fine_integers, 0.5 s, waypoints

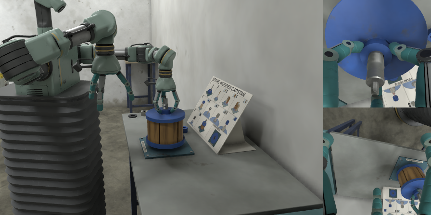R 384 -320 327, 0 0 -100, 0 100 0, 142, tips 0 -82 147, 71 41 147, -71 41 147. L 538 32 186, 0 0 -100, -29 96 0, 45, tips 0 30 146, 28 -16 146, -25 -15 146. Base. Camera 678 -1242 599, -12 95 -30, 99 12 0
38382,-31959,32695,-20,-31386,-37,14210,0,-8182,14668,7071,4081,14673,-7070,4080,14674,53802,3223,18637,-4648,31039,-19,4509,0,2957,14574,2807,-1630,14606,-2538,-1523,14599,0,0,0

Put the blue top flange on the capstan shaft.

38360,-31943,32712,-20,-31390,-17,14210,0,-8180,14669,7068,4079,14675,-7068,4079,14675,53719,3211,17546,-4638,31037,-29,3052,0,531,13527,-402,277,12806,522,90,12898,-1,24,1
